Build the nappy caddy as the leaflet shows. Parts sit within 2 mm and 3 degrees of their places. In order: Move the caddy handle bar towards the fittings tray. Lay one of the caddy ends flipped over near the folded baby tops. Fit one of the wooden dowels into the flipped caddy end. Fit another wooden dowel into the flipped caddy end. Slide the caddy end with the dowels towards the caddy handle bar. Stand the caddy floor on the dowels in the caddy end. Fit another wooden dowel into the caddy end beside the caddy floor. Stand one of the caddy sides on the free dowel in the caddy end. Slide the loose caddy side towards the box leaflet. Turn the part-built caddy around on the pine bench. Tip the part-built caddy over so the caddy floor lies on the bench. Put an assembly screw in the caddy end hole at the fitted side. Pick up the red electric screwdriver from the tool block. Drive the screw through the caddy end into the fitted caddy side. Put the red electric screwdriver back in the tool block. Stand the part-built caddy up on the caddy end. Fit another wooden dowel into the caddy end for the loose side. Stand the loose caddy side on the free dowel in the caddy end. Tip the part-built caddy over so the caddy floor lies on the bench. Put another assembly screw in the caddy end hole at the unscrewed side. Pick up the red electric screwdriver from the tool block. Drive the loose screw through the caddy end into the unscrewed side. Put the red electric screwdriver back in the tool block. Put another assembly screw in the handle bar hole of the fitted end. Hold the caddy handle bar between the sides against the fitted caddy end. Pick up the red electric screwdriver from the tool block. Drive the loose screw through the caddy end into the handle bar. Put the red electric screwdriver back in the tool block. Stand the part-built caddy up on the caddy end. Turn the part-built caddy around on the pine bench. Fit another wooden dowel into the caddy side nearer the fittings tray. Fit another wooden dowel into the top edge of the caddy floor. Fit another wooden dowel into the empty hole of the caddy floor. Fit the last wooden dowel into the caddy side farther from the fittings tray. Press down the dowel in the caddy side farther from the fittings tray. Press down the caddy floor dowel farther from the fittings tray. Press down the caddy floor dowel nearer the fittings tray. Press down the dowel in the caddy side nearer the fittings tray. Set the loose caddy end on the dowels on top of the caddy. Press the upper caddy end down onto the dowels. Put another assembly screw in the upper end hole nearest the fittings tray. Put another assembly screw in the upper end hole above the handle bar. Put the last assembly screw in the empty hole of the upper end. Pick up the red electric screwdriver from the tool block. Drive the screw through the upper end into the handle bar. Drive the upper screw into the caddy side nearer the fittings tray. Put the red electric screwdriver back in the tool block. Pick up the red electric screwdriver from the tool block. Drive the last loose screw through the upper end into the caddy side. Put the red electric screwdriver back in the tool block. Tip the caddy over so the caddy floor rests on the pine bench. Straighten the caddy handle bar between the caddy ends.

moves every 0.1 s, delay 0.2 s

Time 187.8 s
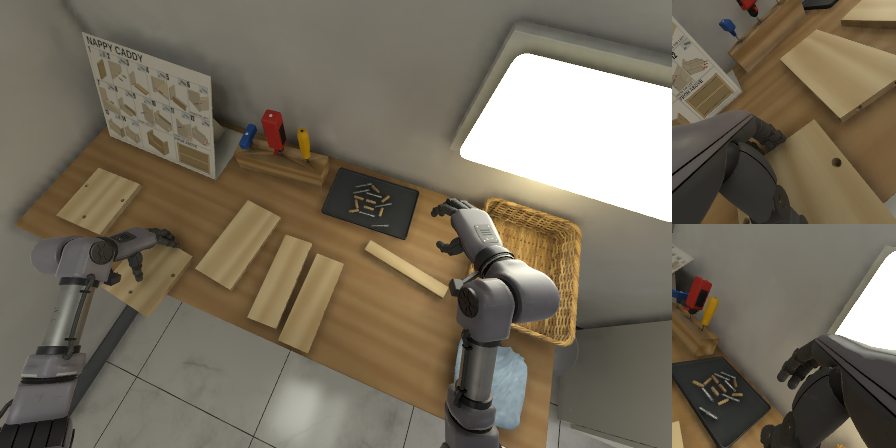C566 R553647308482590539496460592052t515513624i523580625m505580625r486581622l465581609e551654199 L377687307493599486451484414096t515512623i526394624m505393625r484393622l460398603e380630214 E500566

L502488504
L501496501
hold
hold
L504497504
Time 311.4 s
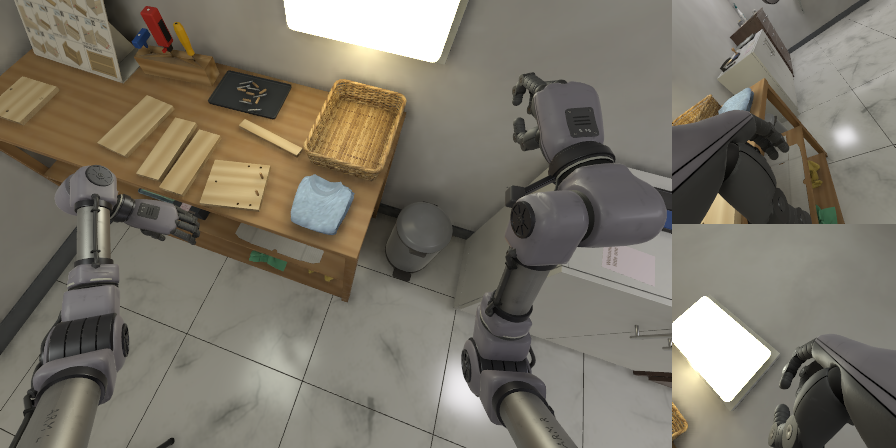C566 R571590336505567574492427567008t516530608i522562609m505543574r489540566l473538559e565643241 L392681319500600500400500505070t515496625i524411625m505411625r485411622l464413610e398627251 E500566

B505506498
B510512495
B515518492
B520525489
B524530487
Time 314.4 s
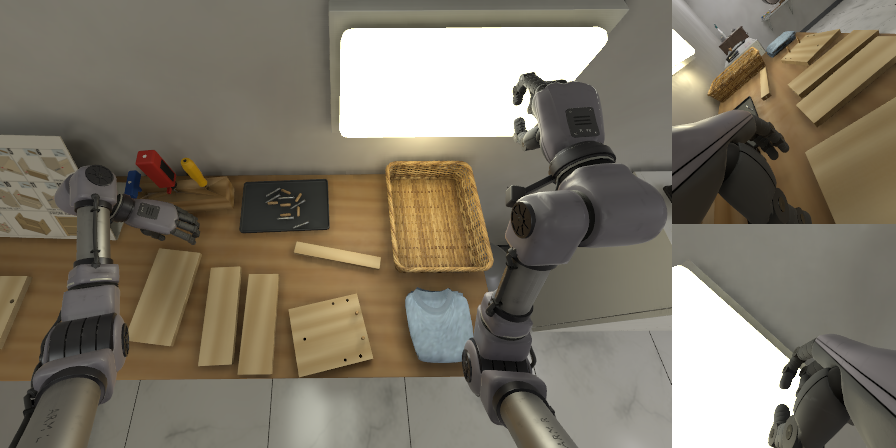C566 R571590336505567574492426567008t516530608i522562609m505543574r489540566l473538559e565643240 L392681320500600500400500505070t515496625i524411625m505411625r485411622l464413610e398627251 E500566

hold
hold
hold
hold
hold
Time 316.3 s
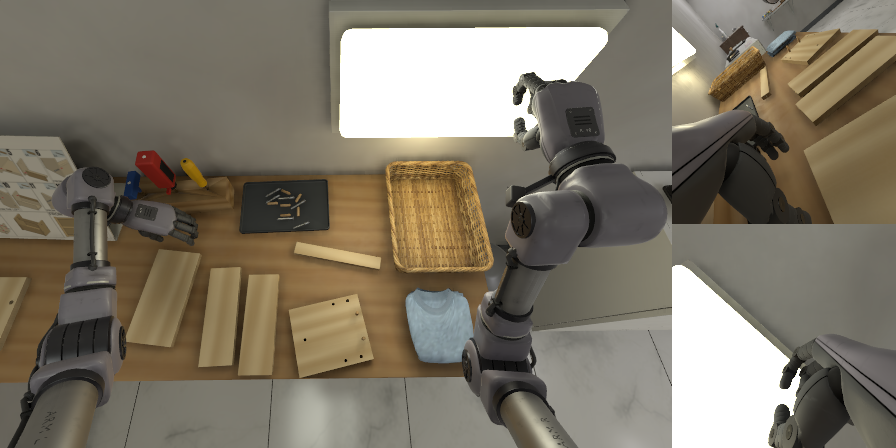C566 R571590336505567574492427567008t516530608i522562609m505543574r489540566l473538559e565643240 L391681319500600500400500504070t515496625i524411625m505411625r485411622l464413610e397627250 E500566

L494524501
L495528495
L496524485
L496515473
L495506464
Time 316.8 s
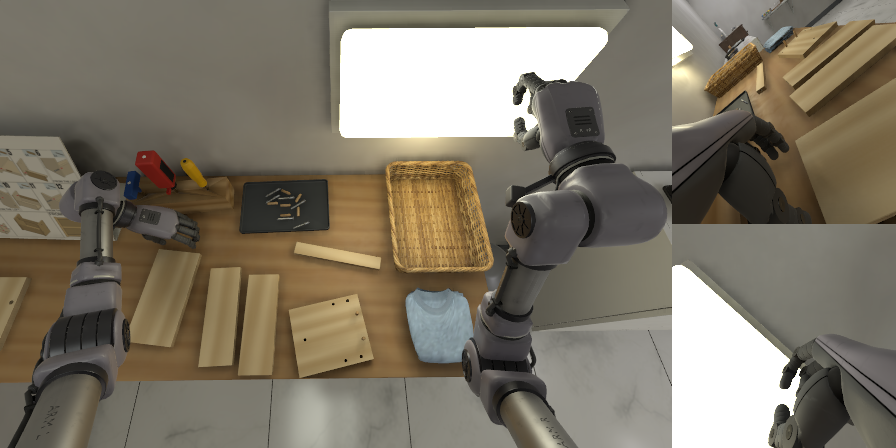C566 R571590336505567574492426567008t516530608i522562609m505543574r489540566l473538559e565643240 L389690318500600500400500504070t515496625i524411625m505411625r485411622l464413610e398627251 E500566

L495501459
L495500458
L496500459
L496500459t501500499
L495500460
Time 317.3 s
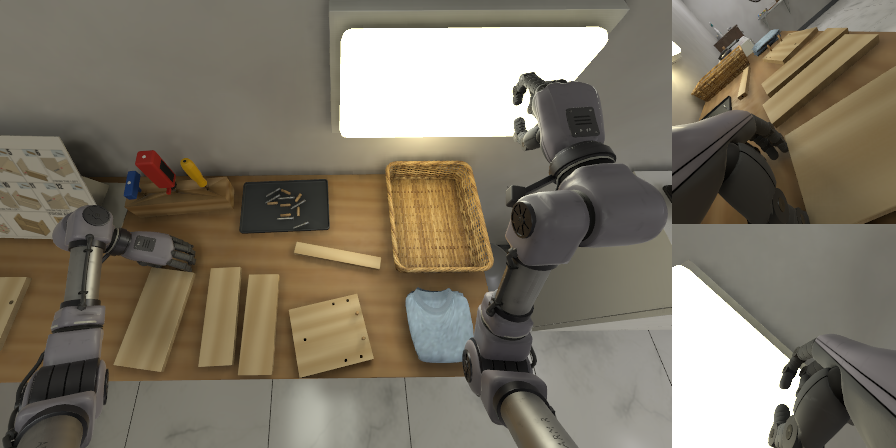C566 R571590336505567574492427567008t516530608i522562609m505543574r489540566l473538559e565643240 L386692300500600500400500504070t515496625i524411625m505411625r485411622l464413610e387632227 E500566

L495498462
L497488474i500500501
L499478488
L500475500
L500479504t500500501
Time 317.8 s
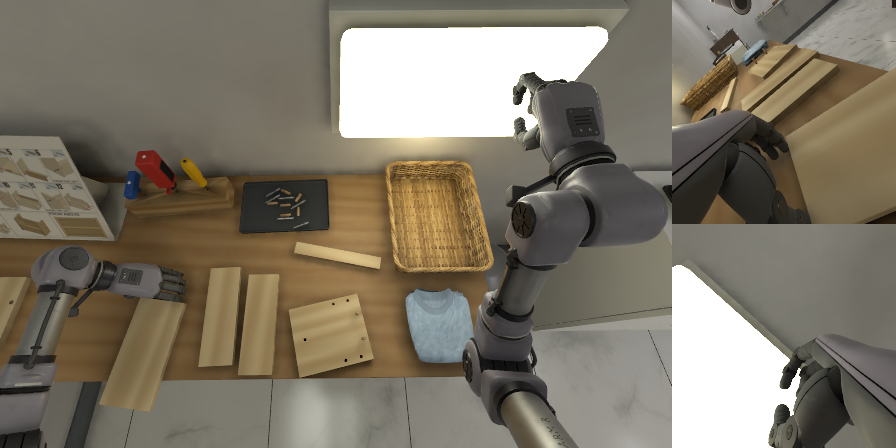C566 R571590336505567574492427567008t516530608i522562609m505543574r489540566l473538559e565643241 L384689283500600500400500504070t515496624i524411626m505411625r485411622l464413610e374624210 E500566

L500488504i500500499
hold
hold
hold
L500502503503496506500
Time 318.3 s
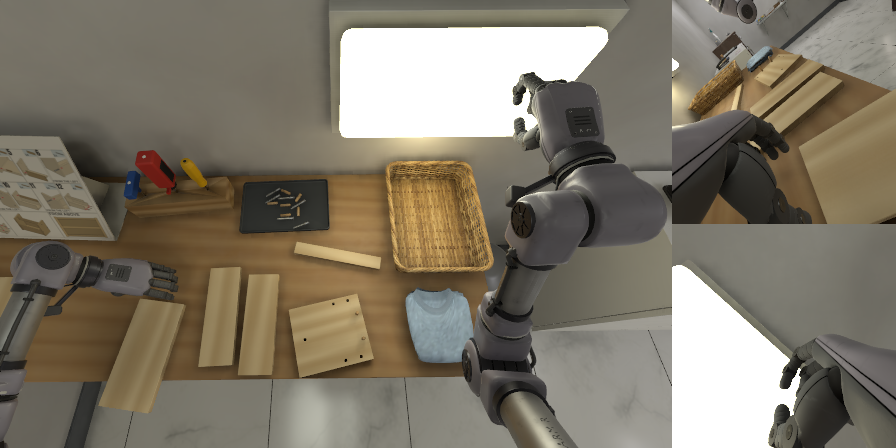C566 R571590336505567574492427567008t516530608i522562609m505543574r489540566l473538559e565643240 L384682284500600500400500504070t515496625i524411625m505411625r485411622l464413610e371621210 E500566

L501504507507491513500
L506503512513486516500
L511499516518484514500
L516492518522484509500
L521487518524485504500
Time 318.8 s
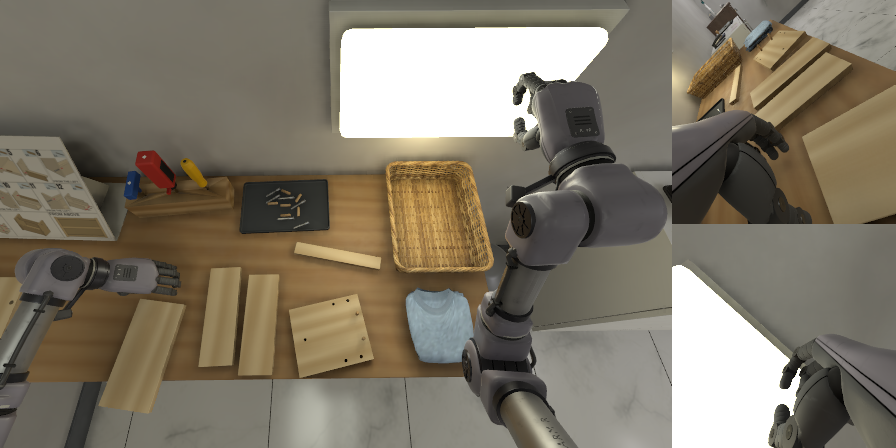C566 R571590336505567574492427567008t516530608i522562609m505543574r489540566l473538559e565643240 L385683288483598511402484489070t515496625i524411625m505411625r485411622l464413610e370619202 E500566

L525483515523487498500
L528481514523488493500
L527479511521490489500
L526478508520492487500
L523478504518494486500
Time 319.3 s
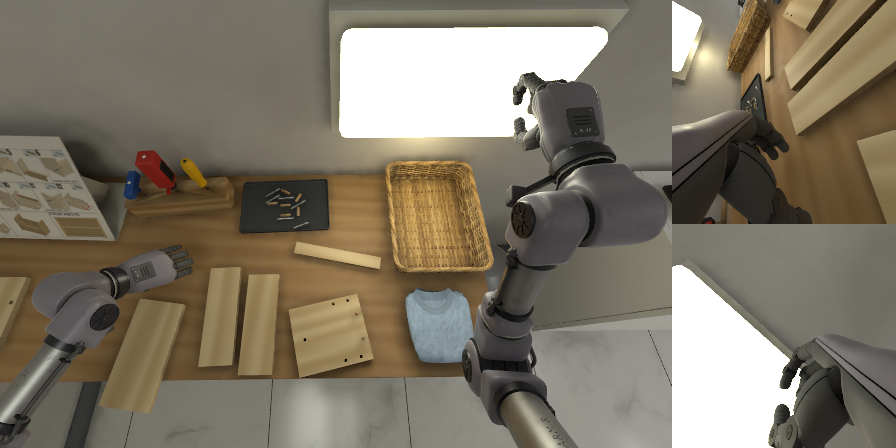C566 R571590336505567574492427567008t516530608i522562609m505543574r489540566l473538559e565643240 L397675297477588542408495460070t515496625i524411625m505411625r485411622l464413610e369616190 E500566

L521480501517495485500
L517482499514496486500
L513485498511496487500
L509488498509497489500
L506491498508498491500
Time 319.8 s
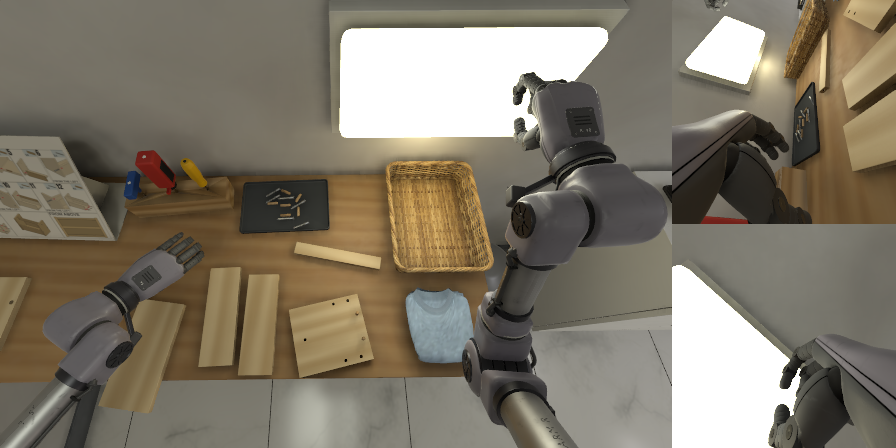C566 R571590336505567574492427567008t516530608i522562609m505543574r489540566l473538559e565643240 L408664299492577563416529454070t515496625i524411625m505411625r485411622l464413610e369614182 E500566

L505491497507499492500
L504492496506499492500
L504492496505499492500
L503493496505498492500
L502493496505498492500
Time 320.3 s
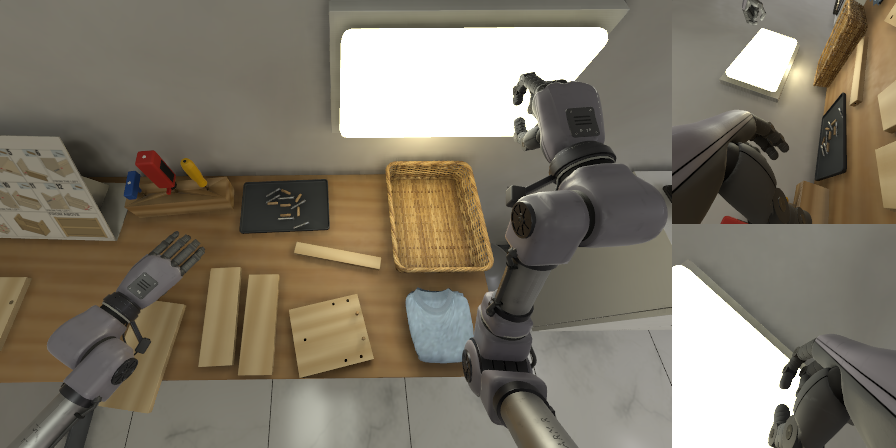C566 R571590336505567574492427567008t516530608i522562609m505543574r489540566l473538559e565643240 L411659297502569572424548456070t515496625i524411625m505411625r485411622l464413610e370613178 E500566

L502493495505499492500
L501493494505499492500
L500493493505499492500
L499494493505499492500
L499495493505499492500
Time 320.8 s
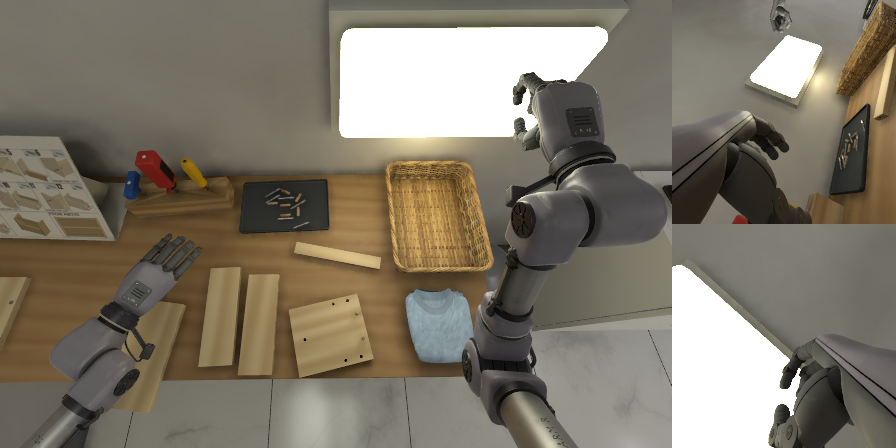C566 R571590336505567574492427567008t516530608i522562609m505543574r489540566l473538559e565643240 L413655295510562578433562459070t515496625i524411625m505411625r485411622l464413610e371613174 E500566

L498495493505499492500
L498496492505499492500
L497496492505500493500
L497496491504500493500
L495495491504499492500
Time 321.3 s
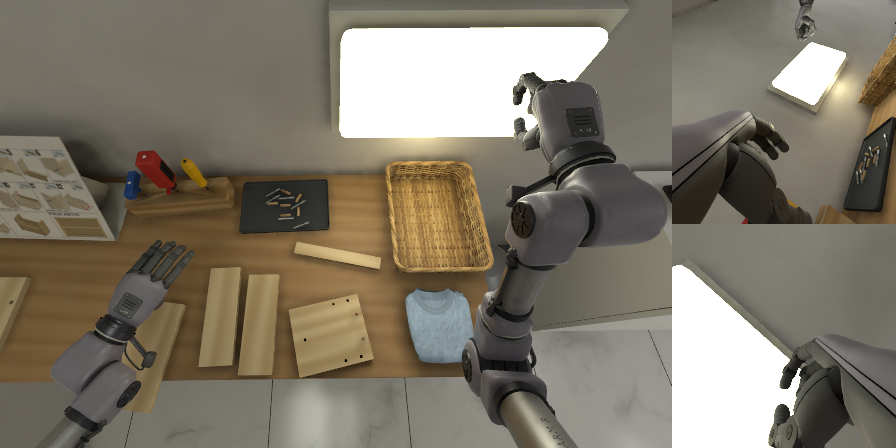C566 R571590336505567574492427567008t516530608i522562609m505543574r489540566l473538559e565643240 L412652292517553583443574464070t515496625i524411625m505411625r485411622l464413610e373613170 E500566

L494496490504499492500
L495498490504499493500
L495498489504499493500
L493498488505499493500
L492498488505499493500
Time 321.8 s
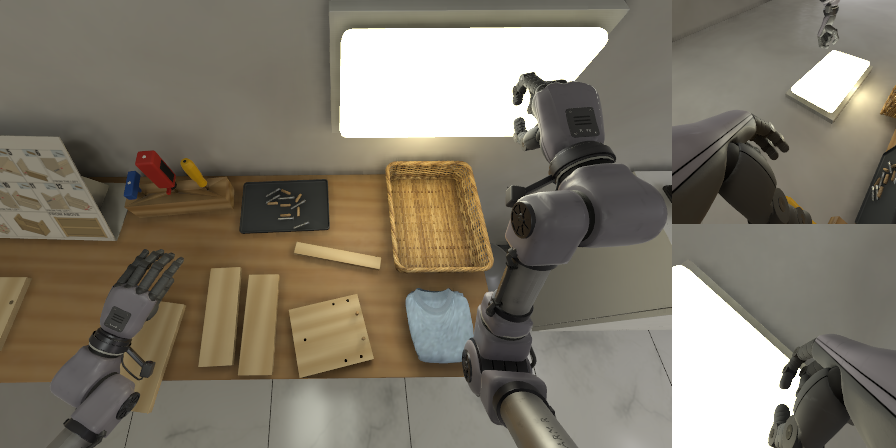C566 R571590336505567574492427567008t516530608i522562609m505543574r489540566l473538559e565643240 L410650287522545587454583469070t515496625i524411625m505411625r485411622l464413610e373611168 E500566

L491499486504499492500
L490499484505499492500
L486500479506499491500
L484500475506499490500
L478501467508498488500
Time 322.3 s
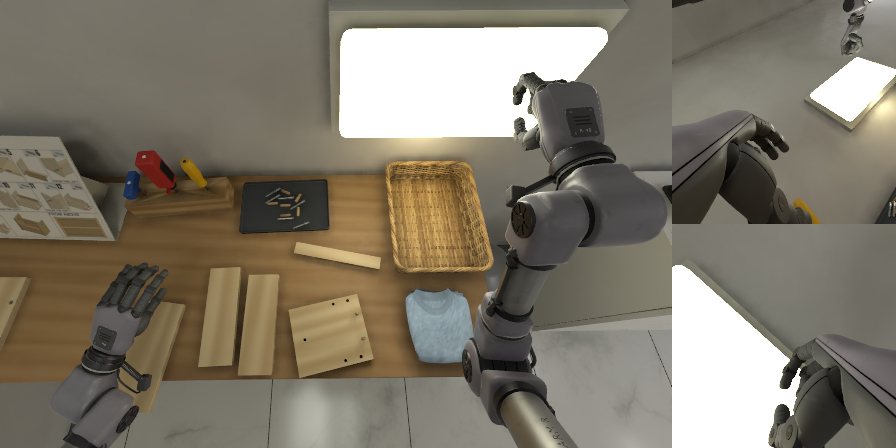C566 R571590336505567574492427567008t516530608i522562609m505543574r489540566l473538559e565643240 L405649280526534590466591475070t515496625i524411625m505411625r485411622l464413610e375611164 E500566

L473502460509497487500
L470504452510496487500
L468505447510496487500
L469505445510496489500
L473504450508496492500
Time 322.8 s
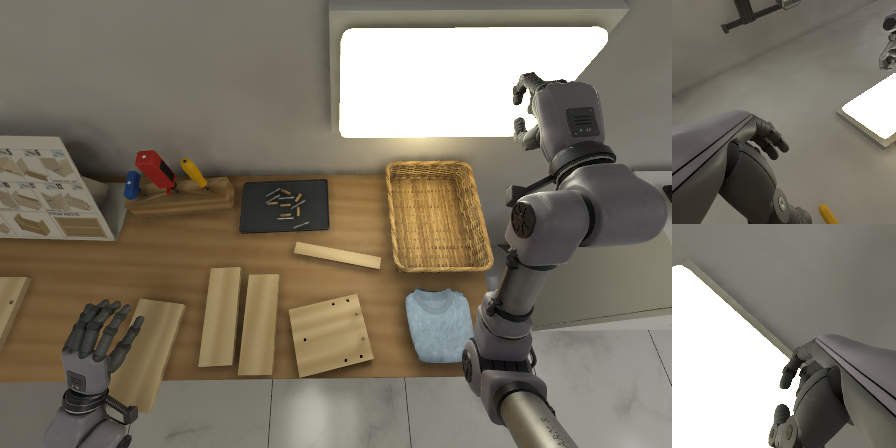C566 R571590336505567574492427567008t516530608i522562609m505543574r489540566l473538559e565643240 L392649260527515595488599488070t515496625i524411625m505411625r485411622l464413610e380610156 E500566

L480503461507497495500
L486502471505498496500
L493501486
hold
L499500500
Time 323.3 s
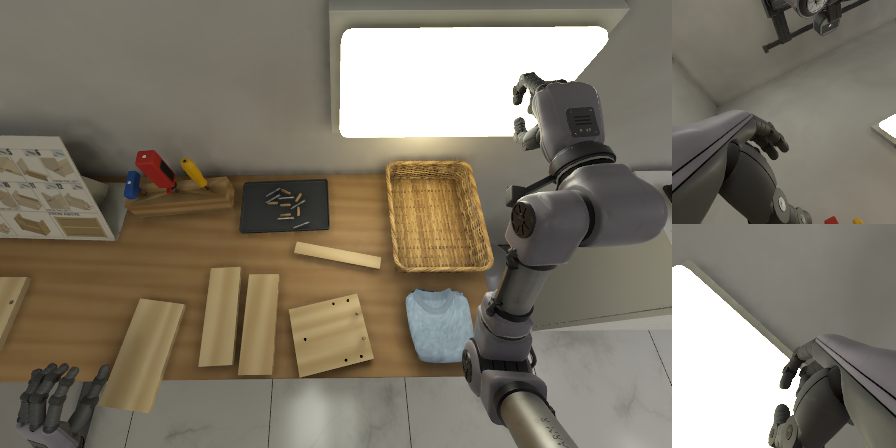C566 R571590336505567574492427567008t516530608i522562609m505543574r489540566l473538559e565643240 L381650239523500597500600499070t515496625i524411625m505411625r485411622l464413610e384610152 E500566

hold
L500500500 B499500500
B491500503
B477501509
B461501514
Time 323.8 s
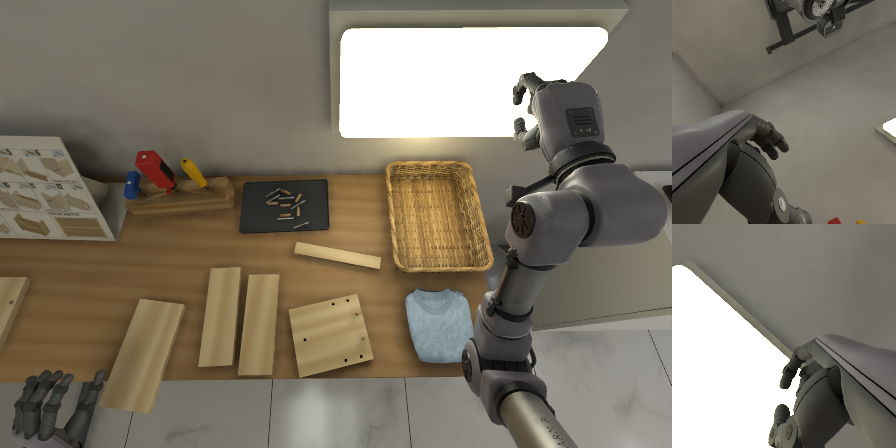C566 R571590336505567574492427567008t516530608i522562609m505543574r489540566l473538559e565643240 L380650239523500597500600500070t515496625i524411625m505411625r485411622l464413610e384610151 E500566

B448501518
B442501521
B444501521
B451501518
B463501513
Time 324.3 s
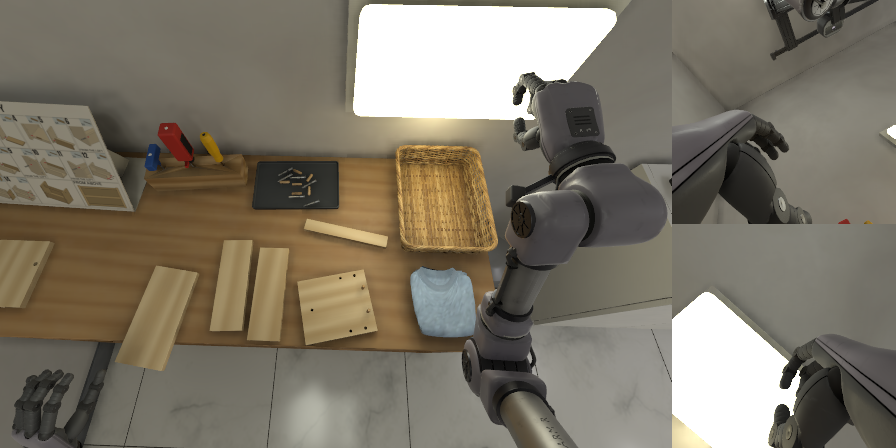C566 R571590336505567574492427568008t516530608i522562609m505543574r489540566l473538559e564643239 L380650239523501597500600499070t515496625i524411625m505411625r485411622l464413610e384610148 E500566

B480501507
hold
hold
hold
hold
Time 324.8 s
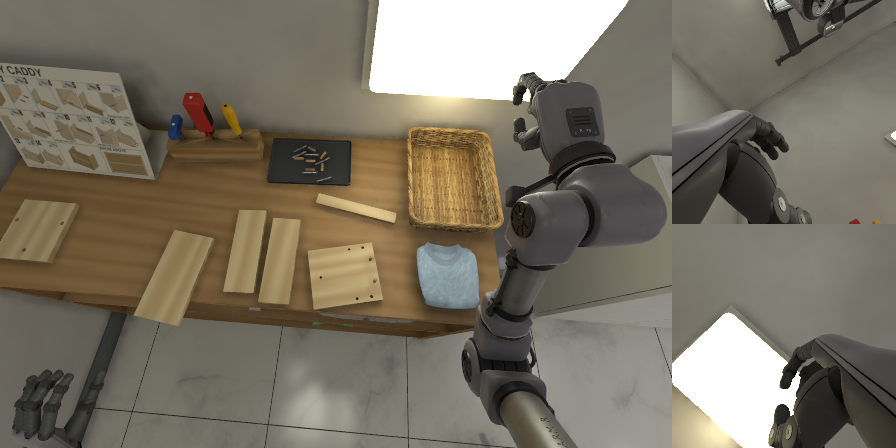C566 R571590336505567574492427567008t516530608i522562609m505543574r489540566l473538559e565643241 L380650239523500597500600500070t515496625i524411625m505411625r485411622l464413610e384610152 E500566

hold
hold
hold
R500502500 L500502500
R500508500e500508500 L500508500e500508500
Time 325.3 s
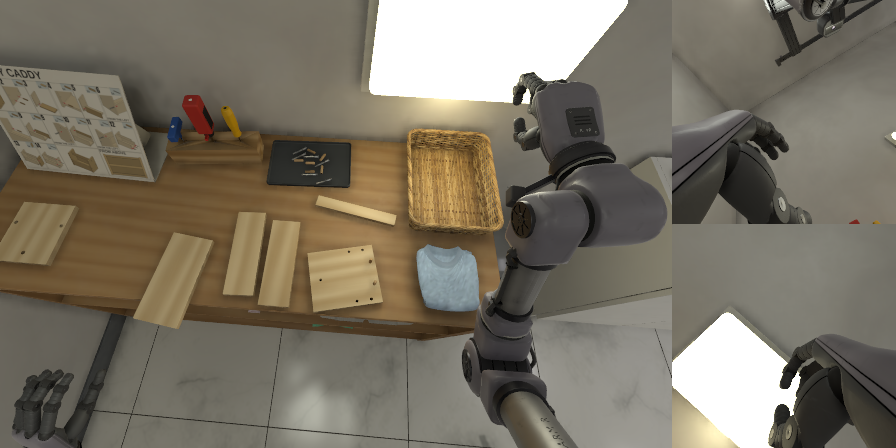C566 R571590336505567574492427567008t516530608i522562609m505543574r489540566l473538559e565643240 L380650239523500597500600500070t515496625i524411625m505411625r485411622l464413610e384610152 E500566

R500517500e500517500 L500517500e500516500
R500525500e500524499 L500524500e501524500
R500528500e500525495 L500528500e504529501
R500526500e500524497 L500526500e503527501
R500523500e500523499 L500523500e501524500
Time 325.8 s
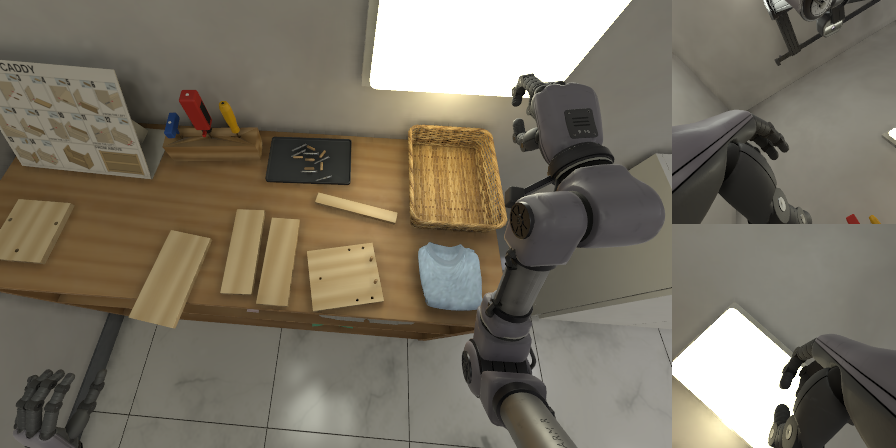C566 R571591336505567574492427567008t516530608i522562609m505543574r489540566l473538559e565645239 L380651239523500597500600500070t515496625i524411625m505411625r485411622l464413610e385613152 E500566

R500520500e500521501 L500520500e499520500
R500520500e500521501 L500520500e499519500
R500521500e500522501 L500521500e499521500
R500521500e500522502 L500521500e498520500
R500515500e500519505 L500515500e494514499
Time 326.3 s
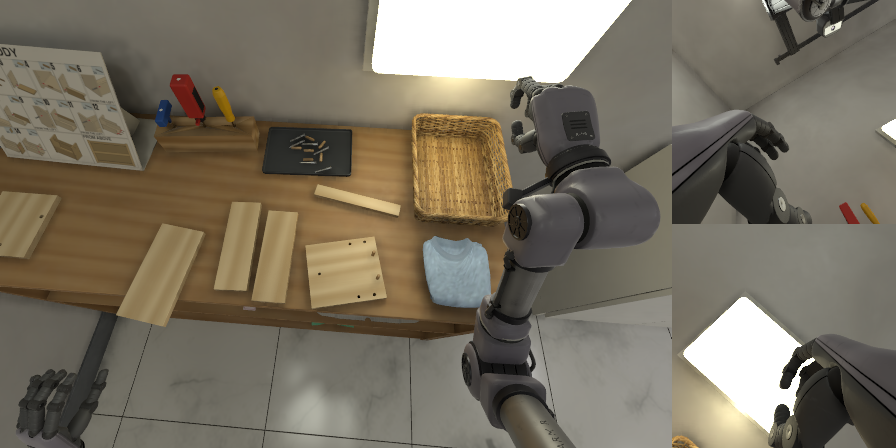C566 R571592336505567574492426567008t516530608i522562609m505543574r489540566l473538559e565645239 L380652239523500597500600500070t515496625i524411625m505411625r485411622l464413610e385613152 E500566

R500508500e500511505 L500508500e495507499
hold
R500499500
hold
hold
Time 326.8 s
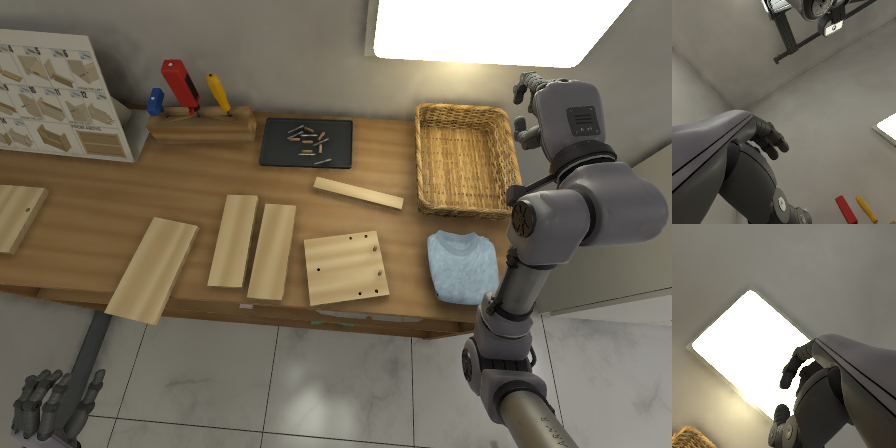C566 R571590336505567574492426567008t516530608i522562609m505543574r489540566l473538559e565643241 L380650239523500597500600500070t515496625i524411625m505411625r485411622l464413610e383610152 E500566

L500509508i500503500m500501500r500502500l500499500
L500519517t500497499i499506500m500505500r500505500l501503500
L501529527t500493499i499509500m500508500r501508500l501506500
L502533531t499490499i499510500m500511500r501510500l502509499
L501532531t499489500i499505500m500511500r501510500l502508499
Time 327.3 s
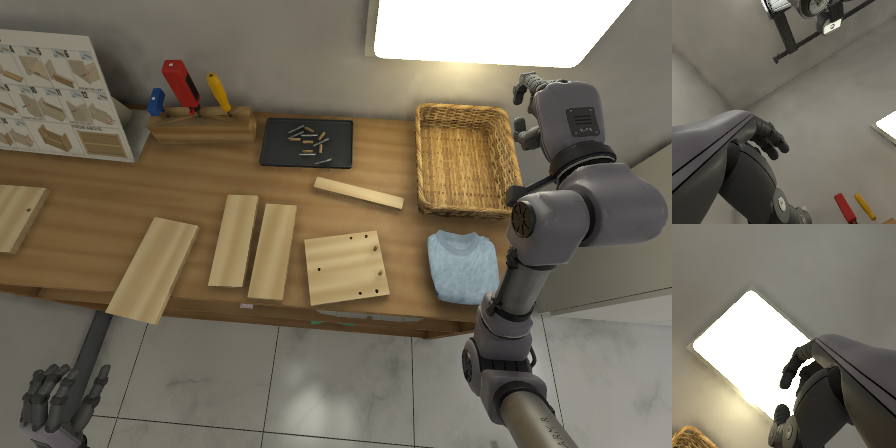C566 R571590336505567574492427567008t516530608i522562609m505543574r489540566l473538559e565643241 L380655243523500597500600500065t516494624i524415625m505413625r486414622l464415610e389620156 E500566

L500528527t500495500i500505500m500505500r500505500l501502500
L500521520t500496500i500504500m500504500r500504500l501502500
L500514513t500497500
L500507507t500497500i500501500m500501500
Lt501484498i499507499m500504499
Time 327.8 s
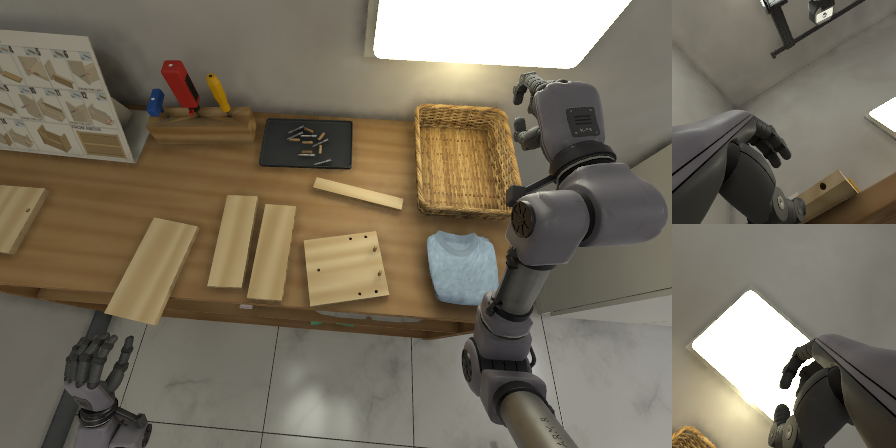C566 R571590336505567574492427567008t516530608i522562609m505543574r489540566l473538559e565643241 L381669257523500597501600500044t515483624i523425625m505425625r487424622l466423609e398636169 E500566

Lt500499500i500501500m500500501
Lt500493499i500504500m500502500
L500500502t500507501i500497501m500498501
L501500512m500499500
L503500525500501500500
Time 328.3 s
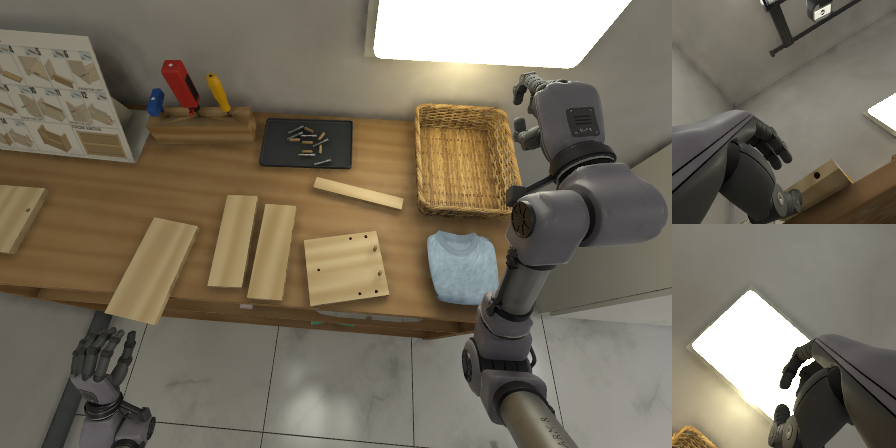C566 R571590336505567574492427567008t516530608i522562609m505543574r489540566l473538559e565643241 L381670258523500597500600500033t515475623i523429625m505427625r487425622l466425609e398636170 E500566

L506500534
L507500536
L506501530
L505501522
L503500512
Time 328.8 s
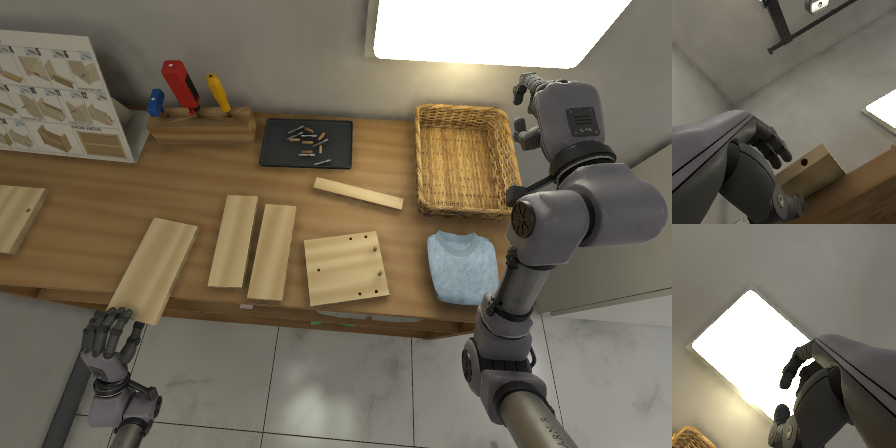C566 R571590336505567574492427567008t516530608i522562609m505543574r489540566l473538559e565643241 L384670272524500597500600500040t515480624i523426626m505426625r487425622l466425609e400641179 E500566

hold
hold
hold
Lt500497500i500504500m500504500r500503500l501504500
Lt500495500i499506500m500505500r500505500l501505500
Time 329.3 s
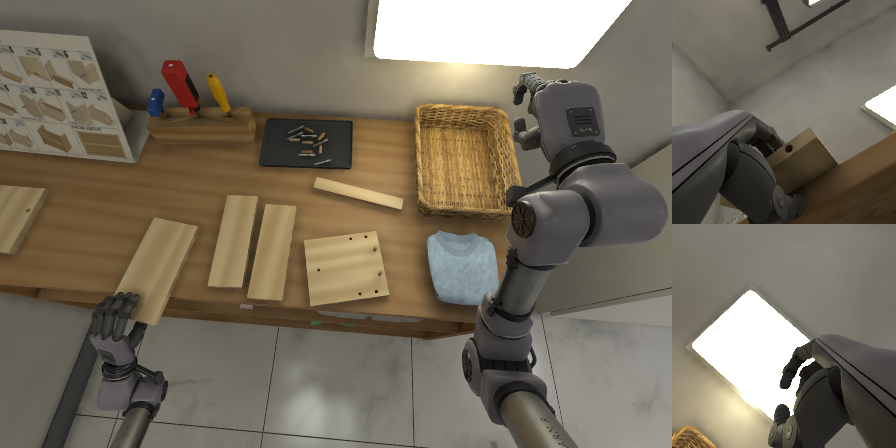C566 R571590336505567574492427567008t516530608i522562609m505543574r489540566l473538559e565643241 L385670276524500597500600500040t515481624i523426626m505426625r487425622l466425609e401642181 E500566

Lm500505500l501505500
Lt500496500i499506500m500505500r500505500l501505500
Lt500497500i499506500m500505500r500505500l501505500
Lt500497500i499506500m500505500r500505500l501505500
Lt500497500i499506500m500505500r500505500l501505500
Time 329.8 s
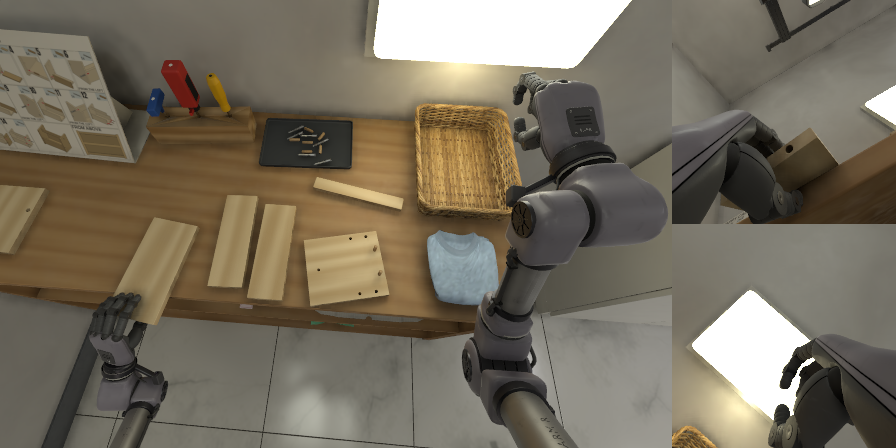C566 R571590336505567574492427567008t516530608i522562609m505543574r489540566l473538559e565643241 L385670276524500597500600500028t515475624i522433626m505432625r487431622l467431609e401642181 E500566

Lt499496500i499506500m500505500r500505500l501505500
Li499507500m500505500r500505500l501505500
Lt500496500i499507499m500505500r500505500l501505500
Lt500496500i500502499m500505500r500505500l501505500
Lt500496500m500506500r500505500l501505500
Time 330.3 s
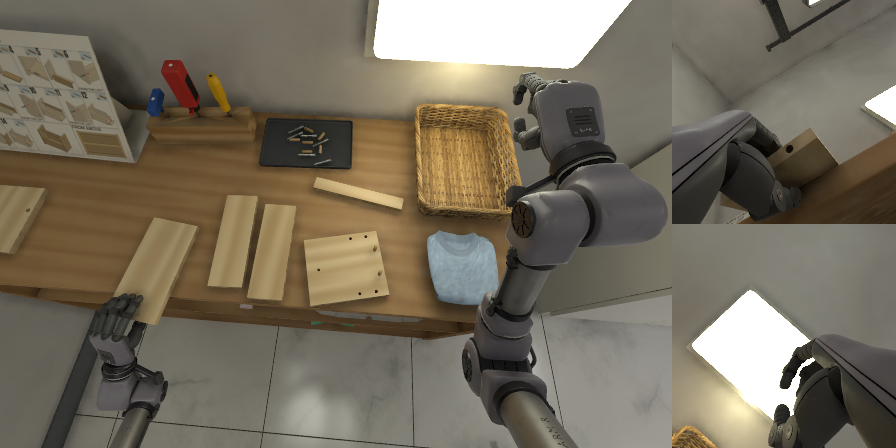C566 R571590336505567574492427567008t516530608i522562609m505543574r489540566l473538559e565643241 L385670276524500597500600500015t515471624i521441626m505440625r488439622l469439609e401642181 E500566

Lt501493498i499508498m500503499r501506500l501506500
Lt503475490i498518493m500507496r500504499l500502500
Lt506459478i498526488m500511493r501507497l500504499
Lt507455474i498528486m500513493r501508496l500505499
Lt507455473i498529485m500513493l500504499
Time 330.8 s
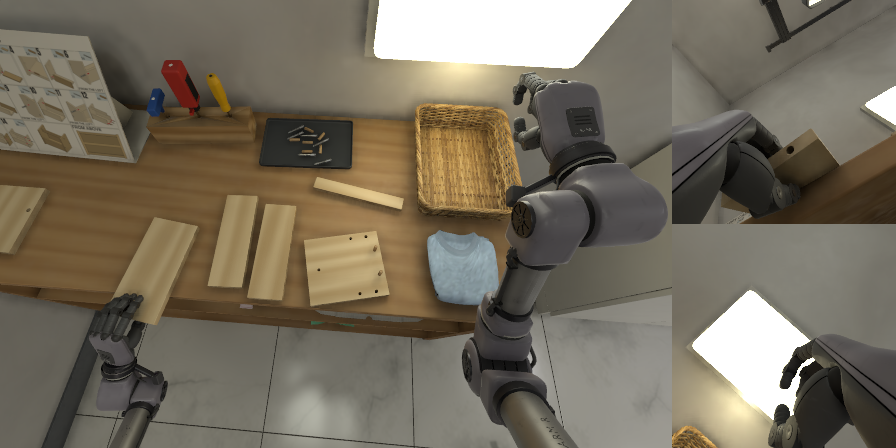C566 R571590336505567574492427567008t516530608i522562609m505543574r489540566l473538559e565643241 L385670276524500597500600500009t515468624i521444626m505443625r488443622l470443610e401642180 E500566

Lt507455474l500504499
Ll500505499
Ll500505499
hold
L500495500
L500485500l500505498
L499475500l499504499
L499471500t507455473m500512494r500506498l499503499
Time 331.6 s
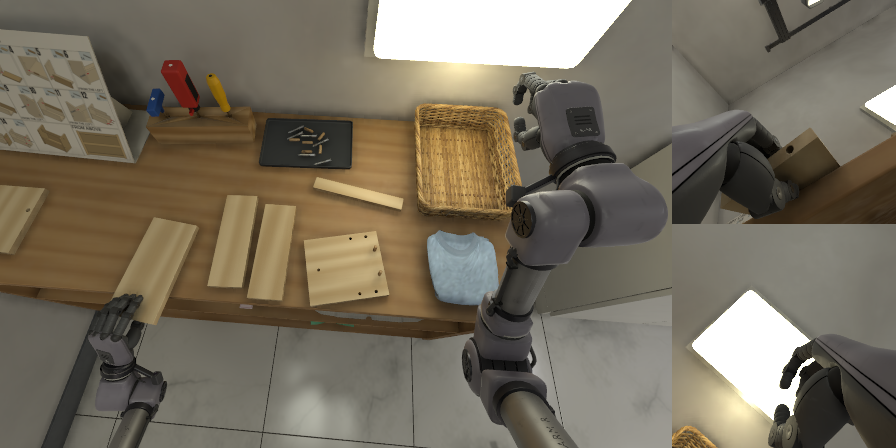C566 R571590336505567574492427567008t516530608i522562609m505543574r489540566l473538559e565643241 L385667276524501597500600499009t515467624i521444626m505444625r488444621l470445609e399640178 E500566

L500472500l499502500
L501478500t506456474i497531484l499502499
L501485500t505457475i497532483m500513493r500506497l499502499
L500492500r501507497l499503499
Ll498502500
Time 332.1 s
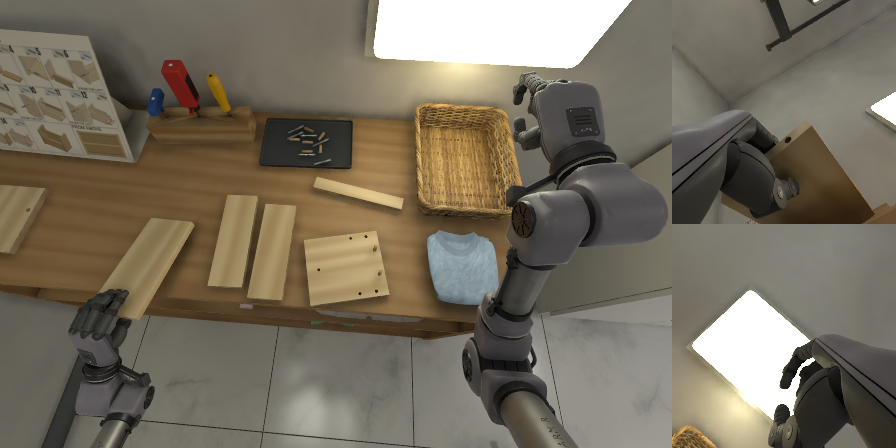C566 R571590336505567574492427567008t516530608i522562609m505543574r489540566l473538559e565643241 L385656276524501597500600499008t517465623i521442627m505443625r489445622l470446609e391632171 E500566

Ll498501500
Lt504458476l498502500
Ll498503499
Ll498503499
L499499501l498503499
Ll498501500
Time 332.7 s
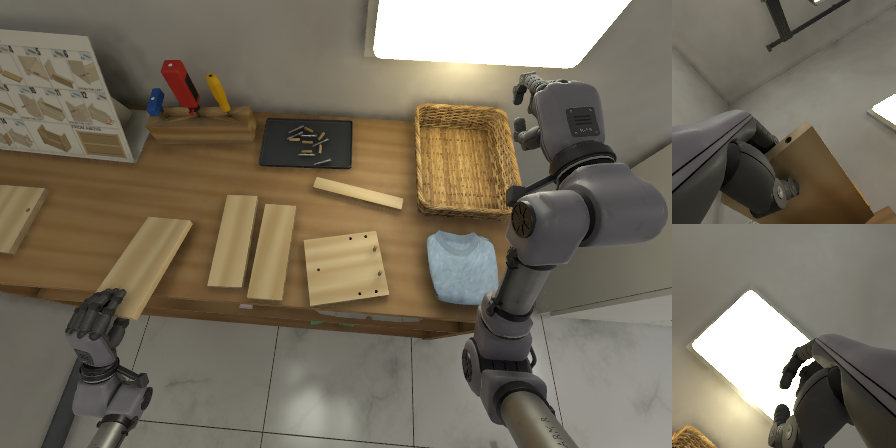C566 R571590336505567574492427567008t516530608i522562609m505543574r489540566l473538559e565643241 L385655276524501597500600499008t517465623i521442627m505443625r489445622l470446609e391632170 E500566

Ll498501500
Li497533482l498501500
Ll498502499
L501498502502501500500l498502499
L509490511502507501500t503458476l498502499
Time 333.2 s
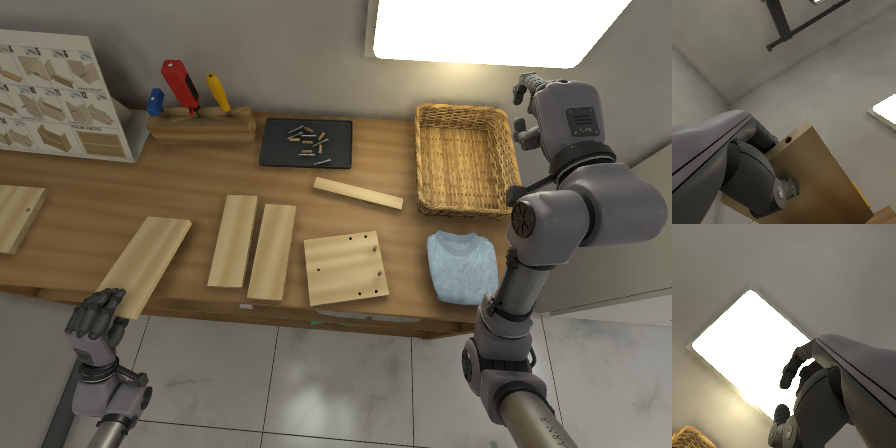C566 R571590336505567574492427567008t516530608i522562609m505543574r489540566l473538559e565643241 L385655276524501597500600499008t516465623i521442627m505443625r489445622l470445609e391632171 E500566

L518481522502515502500l498501500
L527471532501522504500l498500500
L532464536500526506500l498501500
L536460534500528508500l498502500
L538459531499529510500t504459476l498502500
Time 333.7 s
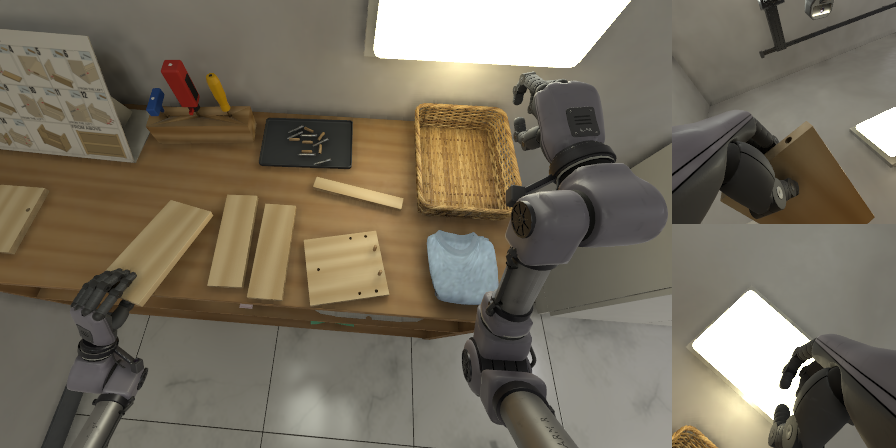C566 R571590336505567574492427567008t516530608i522562609m505543574r489540566l473538559e565643241 L396645287550502587495600501008t516465623i521442627m505443625r488445622l470444609e387633179 E500566

L540460527497529512500l498502499
L539461523496528514500l498503499
L535464517495525516500l498502499
L534465513493523518500t503459477l498501500
L531469510492520520500l498500500
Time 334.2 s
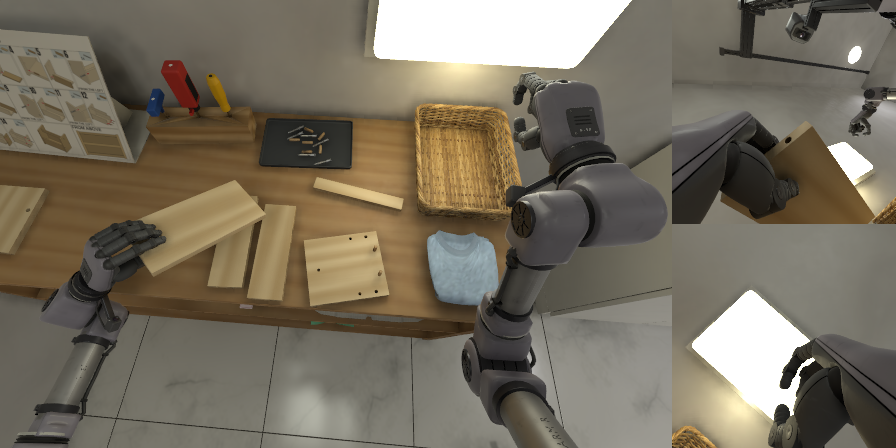C566 R571590336505567574492427567008t516530608i522562609m505543574r489540566l473538559e565643241 L417626298582522553473596502008t516465623i521442627m505443625r489445622l470445609e381631199 E500566

L526473507492517520500l498501500
L522476505491513522500r501508496l498501500
L518480504490510523500l498501500
L513483504489506525500l498502500
L509484505488503525500l498502500
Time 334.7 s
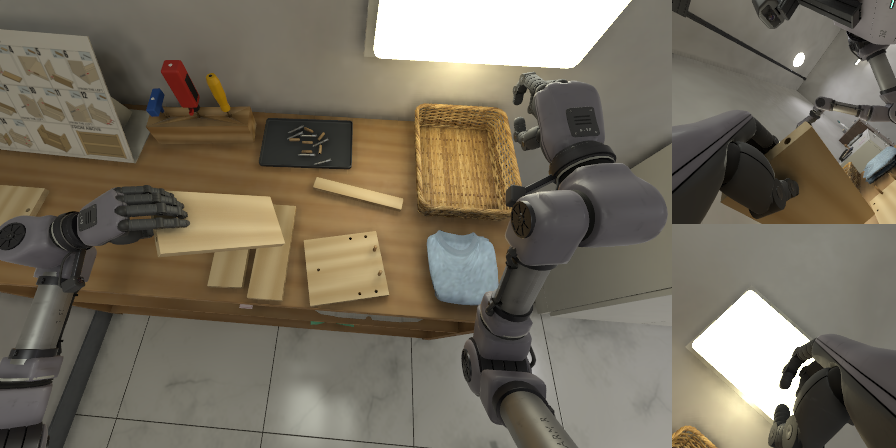C566 R571590336505567574492427567008t516530608i522562609m505543574r489540566l473538559e565643241 L430615300577560524439579500008t516466623i521442627m505443625r488445622l470444609e377626217 E500566

L504485507488498526500l498502500
L500485508488494526500l498502499
L495486508488490525500l498502499
L492485509488486524500t503459477l498502500
L490485509490484521500l497500500
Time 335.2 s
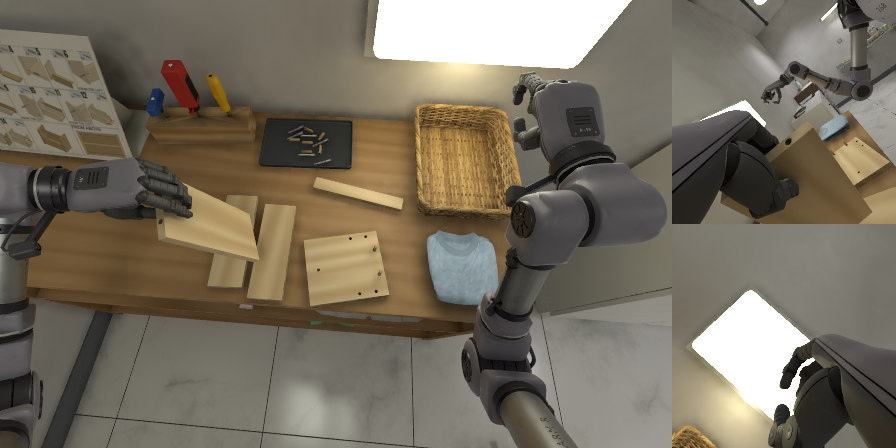C566 R571590336505567574492427567008t516530608i522562609m505543574r489540566l473538559e565643241 L430609303540591510410541483008t516466623i521442627m505443625r488445622l470444609e376618234 E500566

L490485508492484517500l497500500
L491487505494487512500l497502500
L493490503496490508500l497501500
L496494502498494505500l497501500
L499498501499498502500l497502499
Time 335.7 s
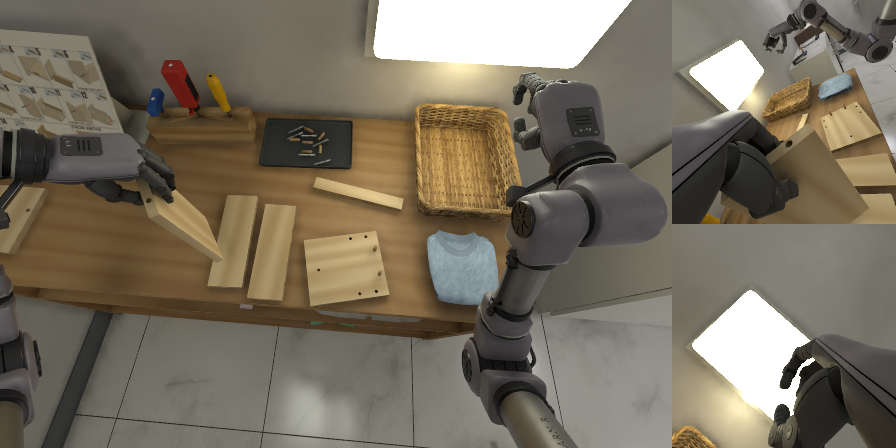C566 R571590336505567574492427567008t516530608i522562609m505543574r489540566l473538559e565643241 L425603306512599503410512457008t515466623i521443626m505443625r488444622l470444609e377612244 E500566

Ll497502500
Ll497501500
L500499500500500500500l497500500 B500499499
Ll497502500 B498493491
Ll497501500 B493482477
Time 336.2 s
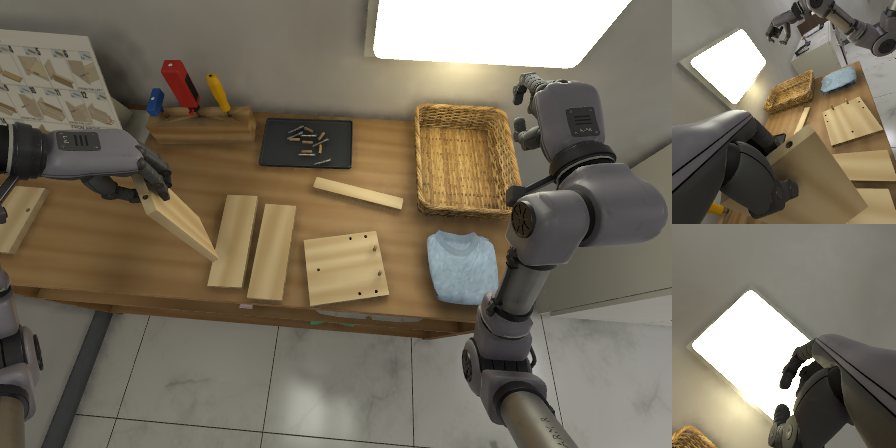C566 R571590336505567574492427567008t516530608i522562609m505543574r489540566l473538559e565643241 L424603306510599502411510455008t515466623i521443626m505443625r488444622l470443609e378612245 E500566

Ll497501500 B487468460
Ll497502500 B481455445
Ll497502500 B477446434
Ll497502500 B475443429
Ll497502499 B474442426
